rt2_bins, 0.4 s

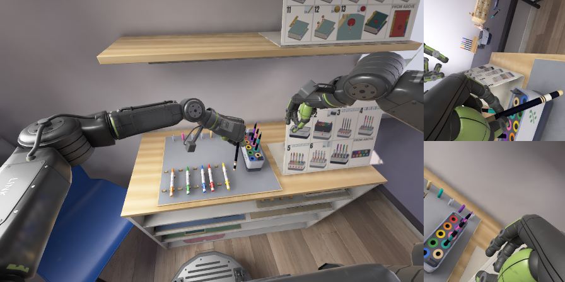R 443 -320 275, 1 0 -100, 100 1 1, 13, tips 20 24 125, 21 61 126, 5 43 114, -9 34 64, -20 35 59. L 477 -156 179, 36 -37 -86, 50 85 -15, 0, tips 23 -42 123, 23 -62 125, 5 -37 69, -9 -34 64, -20 -36 59. Base. Camera 103 -13 586, 69 -9 -72, -13 -99 0

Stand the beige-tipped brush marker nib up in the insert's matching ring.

0 128 128 128 128 128 128 220 128 128 128 128 128 128 128 128 128 128 128 128 128 128 128 128 92 146 108 80 111 255 128 128 128 128 128 128 128 128 128 128 128 128 128 128 128 128 128 128
